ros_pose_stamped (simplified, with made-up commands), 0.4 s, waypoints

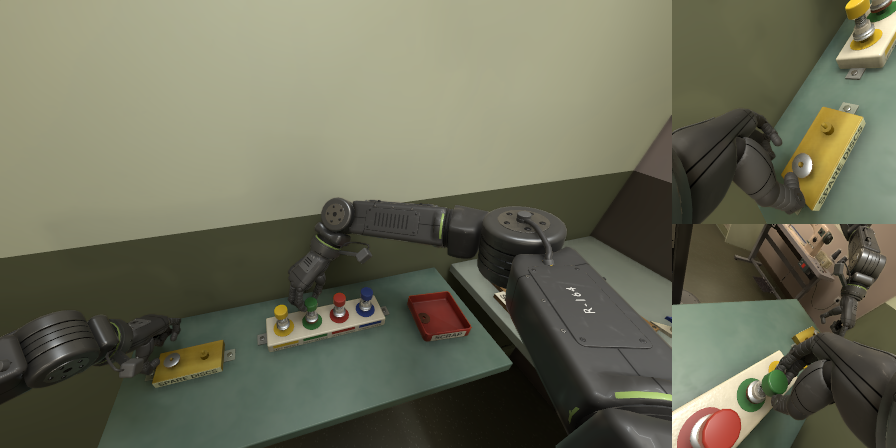R 522 -69 851, 0 1 -100, -37 93 0, 17, tips 8 24 103, 19 56 105, 5 52 104, -8 36 47, -18 35 43. L 504 219 816, 0 0 -100, -92 40 0, 23, tips 13 -14 90, 14 -64 92, 5 -37 62, -8 -34 55, -18 -33 50. Base. Camera 142 -21 1315, 79 -22 -57, -27 -96 0
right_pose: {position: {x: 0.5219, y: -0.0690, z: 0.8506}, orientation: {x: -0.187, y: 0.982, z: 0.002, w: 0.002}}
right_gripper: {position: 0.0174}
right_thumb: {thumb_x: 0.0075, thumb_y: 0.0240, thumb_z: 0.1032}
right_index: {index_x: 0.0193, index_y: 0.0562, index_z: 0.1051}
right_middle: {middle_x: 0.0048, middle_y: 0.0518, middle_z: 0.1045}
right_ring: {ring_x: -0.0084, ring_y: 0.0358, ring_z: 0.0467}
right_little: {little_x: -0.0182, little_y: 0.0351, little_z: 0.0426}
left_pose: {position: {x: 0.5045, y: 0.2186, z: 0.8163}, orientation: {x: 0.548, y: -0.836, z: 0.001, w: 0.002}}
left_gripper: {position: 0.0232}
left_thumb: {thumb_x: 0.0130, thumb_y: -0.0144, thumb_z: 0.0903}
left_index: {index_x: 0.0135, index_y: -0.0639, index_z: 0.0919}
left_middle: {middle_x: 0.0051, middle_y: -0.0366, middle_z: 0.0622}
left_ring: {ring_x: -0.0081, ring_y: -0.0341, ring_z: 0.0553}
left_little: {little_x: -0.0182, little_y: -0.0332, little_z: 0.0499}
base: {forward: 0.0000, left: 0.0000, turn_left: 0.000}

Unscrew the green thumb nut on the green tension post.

right_pose: {position: {x: 0.5185, y: -0.0712, z: 0.8534}, orientation: {x: -0.210, y: 0.978, z: -0.001, w: -0.001}}
right_gripper: {position: 0.0024}
right_thumb: {thumb_x: 0.0136, thumb_y: 0.0348, thumb_z: 0.1008}
right_index: {index_x: 0.0185, index_y: 0.0465, index_z: 0.1026}
right_middle: {middle_x: 0.0055, middle_y: 0.0476, middle_z: 0.1031}
right_ring: {ring_x: -0.0085, ring_y: 0.0351, ring_z: 0.0472}
right_little: {little_x: -0.0178, little_y: 0.0348, little_z: 0.0427}
left_pose: {position: {x: 0.5039, y: 0.2180, z: 0.8170}, orientation: {x: 0.548, y: -0.836, z: 0.000, w: 0.001}}
left_gripper: {position: 0.0238}
left_thumb: {thumb_x: 0.0129, thumb_y: -0.0138, thumb_z: 0.0908}
left_middle: {middle_x: 0.0051, middle_y: -0.0367, middle_z: 0.0617}
left_ring: {ring_x: -0.0081, ring_y: -0.0341, ring_z: 0.0554}
left_little: {little_x: -0.0181, little_y: -0.0332, little_z: 0.0499}
base: {forward: -0.0001, left: -0.0001, turn_left: 0.000}
